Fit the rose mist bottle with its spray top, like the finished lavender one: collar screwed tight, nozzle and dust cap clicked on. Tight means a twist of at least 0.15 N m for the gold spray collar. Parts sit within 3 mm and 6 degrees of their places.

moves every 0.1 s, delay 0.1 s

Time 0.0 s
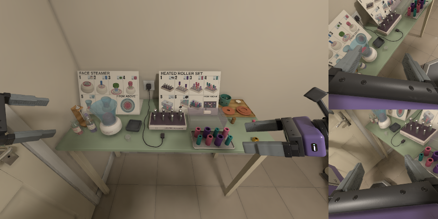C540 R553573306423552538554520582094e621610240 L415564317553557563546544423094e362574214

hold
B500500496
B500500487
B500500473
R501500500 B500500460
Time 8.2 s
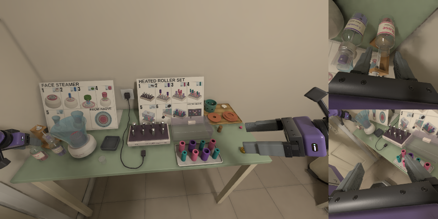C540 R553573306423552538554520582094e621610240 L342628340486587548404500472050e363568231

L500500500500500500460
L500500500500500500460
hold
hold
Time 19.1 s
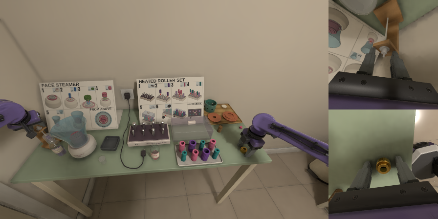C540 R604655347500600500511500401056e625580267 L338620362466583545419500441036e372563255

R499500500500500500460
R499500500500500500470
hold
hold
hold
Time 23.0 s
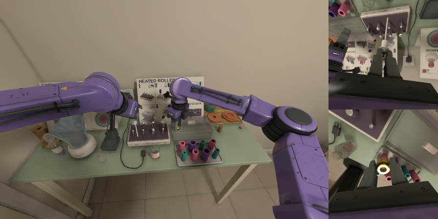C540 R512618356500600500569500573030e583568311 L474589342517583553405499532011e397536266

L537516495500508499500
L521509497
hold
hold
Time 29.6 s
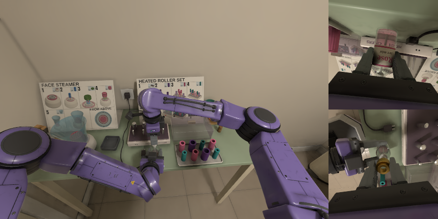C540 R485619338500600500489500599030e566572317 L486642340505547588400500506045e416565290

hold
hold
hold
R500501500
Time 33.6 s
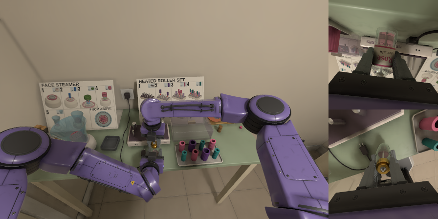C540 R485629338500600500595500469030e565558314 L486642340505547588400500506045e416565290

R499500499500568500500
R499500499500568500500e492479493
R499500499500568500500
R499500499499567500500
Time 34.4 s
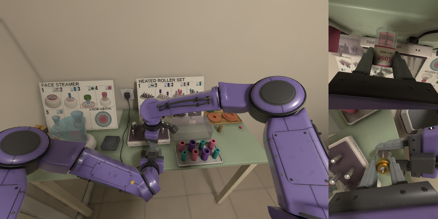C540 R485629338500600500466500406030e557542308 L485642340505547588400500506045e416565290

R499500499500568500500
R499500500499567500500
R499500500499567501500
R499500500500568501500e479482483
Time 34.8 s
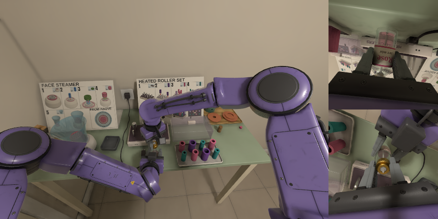C540 R485629338500600500409500459030e551535303 L486643340505547588400500506045e416565290

R499500500500568500500
R499500500500568500500
R499500500500567500500e476485481
R499500500500567500500
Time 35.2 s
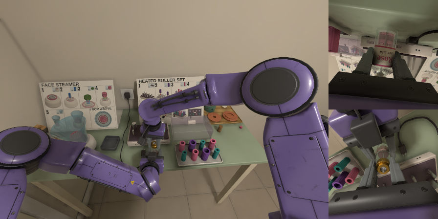C540 R485629338500600499407500537030e543529297 L486642340505547588400500506045e416565290

R499500500500567500500
R499500500500568500500e474490480
R499501500500568500500
R499501500500567499500
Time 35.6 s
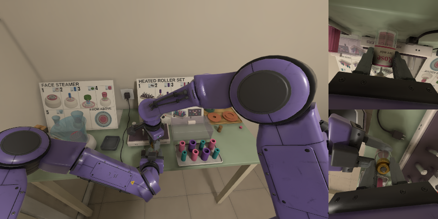C540 R485629338499600500462500593030e534526290 L486642340505547588400500506045e416565290

R500501500500567499500
R500501500500564499512e476499482
R500500500500545500500
R500500500500524500500
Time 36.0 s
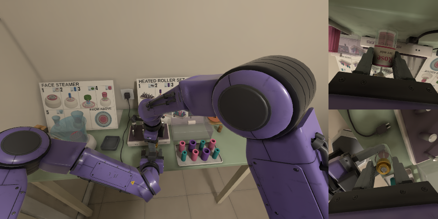C540 R485629338500600500534500594042e526525284 L486642340505547588400500506045e416565290

hold
R500500500500498500500
R500500500500479500500
R500500500500458500500
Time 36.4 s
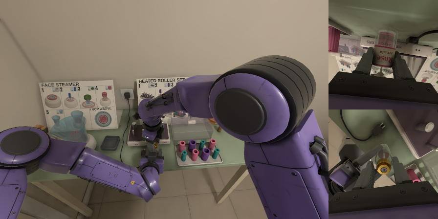C540 R485629338499600500535500594042e526525284 L486642340505547588400500506045e416565290

R501500500500443500500
R501500500500437500500
R500500500500436500500e525505520
R500500499500436500500
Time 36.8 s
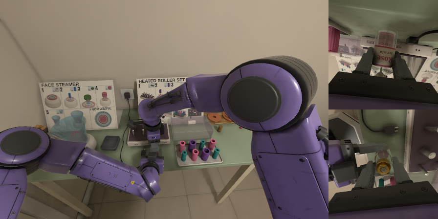C540 R485629338500600500466500594042e533525289 L486642340505547588400500506045e416565290

R500500500500437500500
R501500500500437500500e526510520
R500500500501436500500
R500500500500436501500
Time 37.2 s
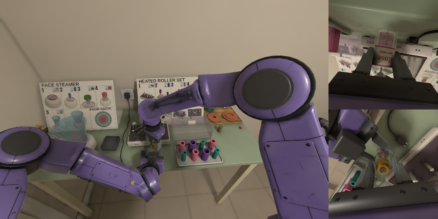C540 R485629338500600500411500545042e542529296 L486642340505547588400500506045e416565290

R500500500500436500500e524516518
R501500500500437500500
R501500500500437500500
R501500500500436500500e521519517
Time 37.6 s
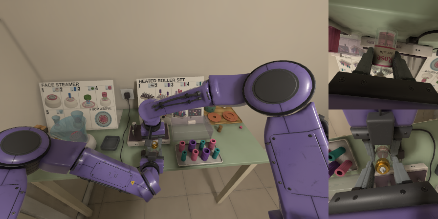C540 R485629338500600500404500472042e550534302 L486642339505547588400500506045e416565290

R500500500500436500500
R500500500500436500500
R500500500500437500500e517523514
R500500500500437501500
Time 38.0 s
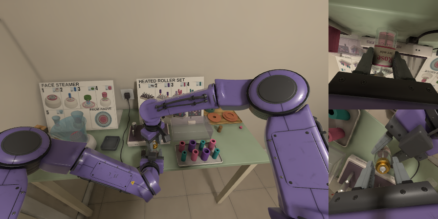C540 R485629337500600500450500413042e556541307 L486642340505547588400500506045e416565290

R500500501500437501500
R501500501501440500500
R501500500501457500500e508515507
R500500499500477500500
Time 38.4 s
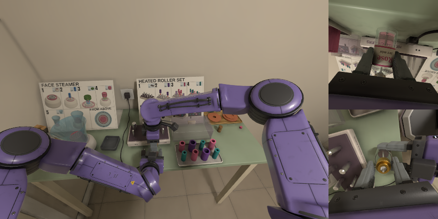C540 R485629338500600500517500401042e560548310 L486642339505547588400500506045e416565290

R500500500
R500500500500499500460
R500500500500500500460
R500500500500500500463
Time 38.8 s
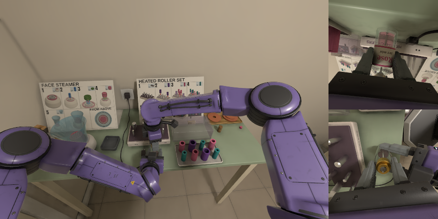C540 R486629338500600500523500403030e561549311 L486642340505547588400500506045e416565290

hold
hold
hold
R500500500500522500500
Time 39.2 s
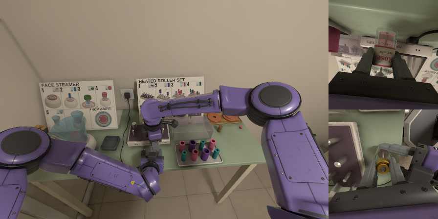C540 R485629338500600499523500403030e561549311 L486642340505547588400500506045e416565290

R500500500500544500500e492485493
R499500499500560500500
R499500499500565500500
R499500499500565500500e484478488
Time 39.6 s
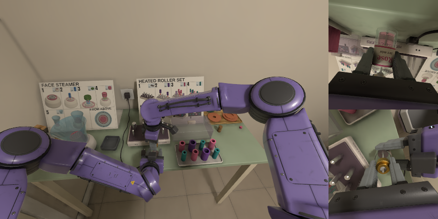C540 R485629338500600500466500406030e558543308 L486642340505547588400500506045e416565290

R499500499499566500500
R499500499499566500500
R499500499499566500500e480481485
R499500499499566500500
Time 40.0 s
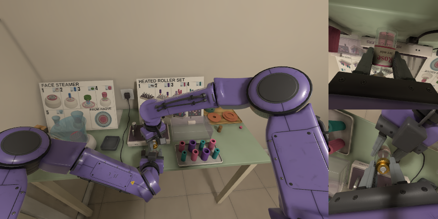C540 R485630338500600500410500457030e551535303 L485642340505547588400500506045e416565290

R499500499499566500500
R499500499499566500500e477484483
R499500499500563500500
R499500500500551500500
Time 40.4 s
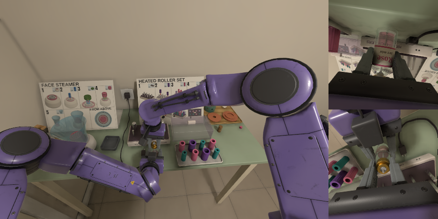C540 R485630338500600500406500533030e544530297 L486642340505547588400500506045e416565290

R499500500500537500500
R499500500500527500500
R499500500500523500500e492497494
R499500500500523500500
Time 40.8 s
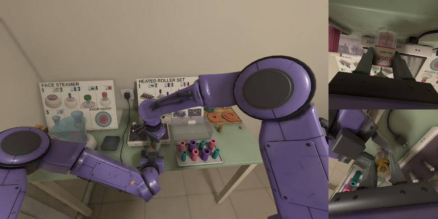C540 R485630338500600500426500567030e539527294 L486642340505547588400500506045e416565290

R499500500500522500500
R499500500500522500500
R499500500500522500500
R499500500500522500500
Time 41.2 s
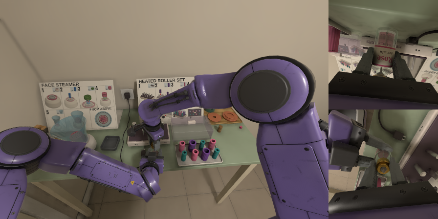C540 R485630338500600500446500584030e536526292 L486642340505547588400500506045e416565290

R499500500500522500500
R499500500500522500500
R499500500500522500500
R499500500500522500500e494499495
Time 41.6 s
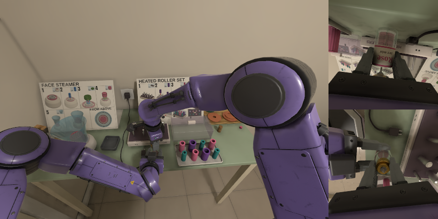C540 R485630338500600500470500595030e533525289 L486642340506547588400500507045e416565290

R500500500500522500500
R500500500500518500500
R500500500500513500500
R500500500500510500500
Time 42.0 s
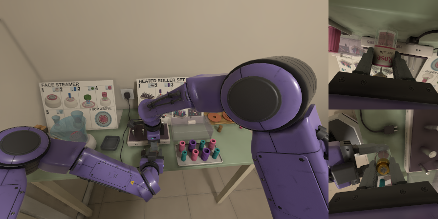C540 R485629338500600500490500600030e531525288 L486642340506547588400500507045e416565290

R500500500500499500500 L500500500500500500500
hold
R501500500500496500500
hold
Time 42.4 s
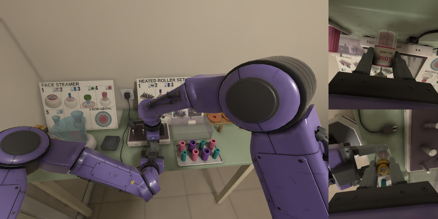C540 R485629338500600500491500600030e531525288 L486642340505547588400500506045e416565290

hold
R500500500500504500500
R500500500500509500500
R500500500500510500500
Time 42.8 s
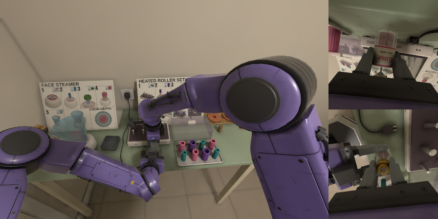C540 R485629338500600500494500600030e531525287 L486642340507547588400500508045e416565290

hold
hold
hold
R500500500500502500526 L499500500500498500530
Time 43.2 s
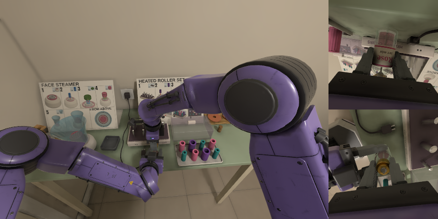C540 R485629338500600500499500600030e530525287 L486642340508547588400500509045e415565290

hold
hold
hold
R500498500 L500499499
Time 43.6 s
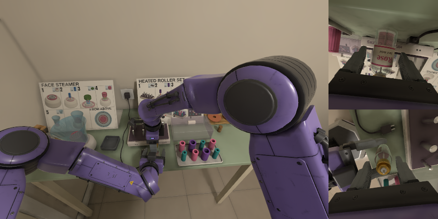C540 R485630338500600500500500600056e530525287 L486642340507547588400500508075e416565290

R500491499 L500497494
R500480499500499500500 L500494488
R500464500501492499500 L499487476
R504452501502482498500 L498480468
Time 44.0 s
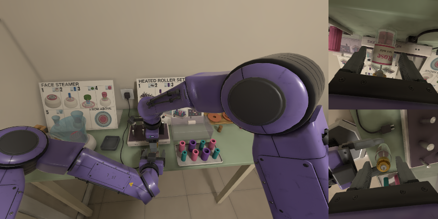C540 R485624338500600500498500600056e531523284 L486640336507547588400500507075e415564289

R519456507503466497500e531485494 L496469467496499500500
R537469513504453495500e543488502 L491463474492497500500
R555487520504444493500e552494509 L474471486487496500500
R566499523504441491500e556499511 L454487496484495500481
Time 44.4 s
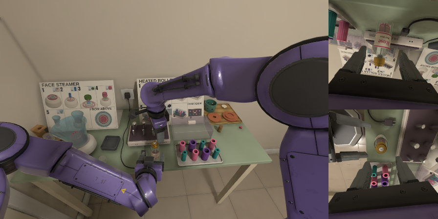C540 R495612342503600506452497587056e544518284 L482630327505553584400501505075e409556285

R571505525503441490500e559504511 L436502502482495500500
R571506525503441489500e561508510 L427510503481494499500
R572507524502441487500e561512509 L425513503481494499500
R573508524501441486500e561517507 L426513502481494499500
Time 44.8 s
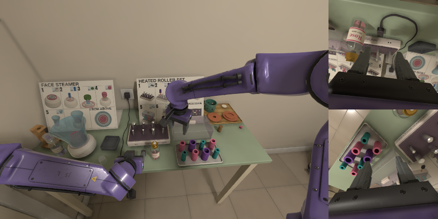C540 R519613350508599514407503535056e565520287 L459632327500570571400501499056e388553270

R573510524500442485500e560521505 L426513502481495500500
R573512525499442484500e558526502 L426513502481495500500e462511452
R572514525499443482500e556529500 L429513502482495499500
R571515525498443481500e553533498 L436512502484495499500
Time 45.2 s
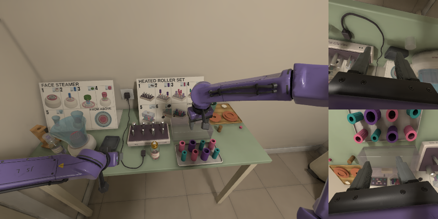C540 R544617358514597521407520468056e586529288 L434636328497584554400501493056e373557254

R571517525498443480500 L452508501488496500500
R572519524497443479484 L469505501492497501500
R572521524496444478500 L485502500
R571523524495445477500e538539491
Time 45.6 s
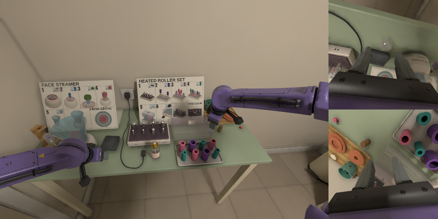C540 R568623366519594529455535418040e602541286 L421639329496590544401500489056e370558248

R570525524494445476500e533539491
R569526523494446475500e529539491
R569526523493446474500e523535491
R569526523493447473500e518531493
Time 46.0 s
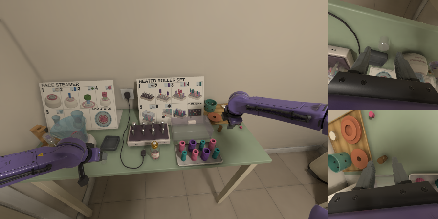C540 R591631374524590536523531408040e612554283 L421639329495590544401500489056e370558248

R567525523492449472500e513527495
R563523521492453473500
R550518516494463478500
R536512512496474484500
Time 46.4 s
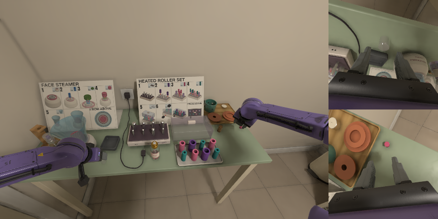C540 R612639381529586542575507434040e616561282 L421639329495590544401500489056e370558248

R519506506498485491500
R508502503 L499500500
hold
hold
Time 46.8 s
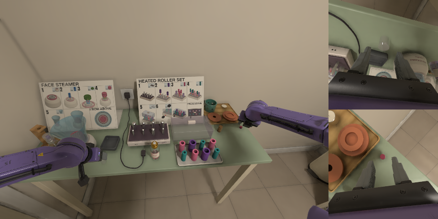C540 R617641383530585544583500445040e616563282 L421639329495590544401500489056e370558248

hold
R502506504 L500506503
R503511508 L499513506
R505519512 L498522510
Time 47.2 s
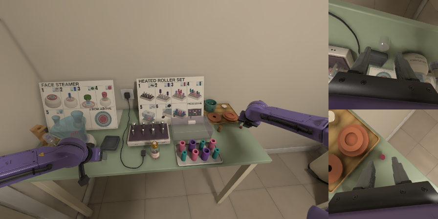C540 R618642384530585544583500445040e615563284 L420640330495590544401500489056e370559249

R506524515 L498526513
R507525514 L498525513
R507522512 L499521510
R506515508 L499514507
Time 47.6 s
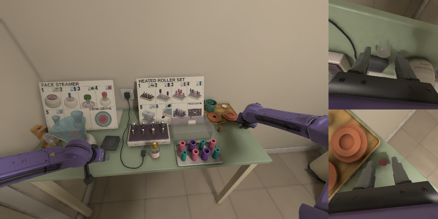C540 R620650388530585544583499445040e610564290 L420649334495590543401500489056e373561254

R504509505 L499509504
hold
hold
hold
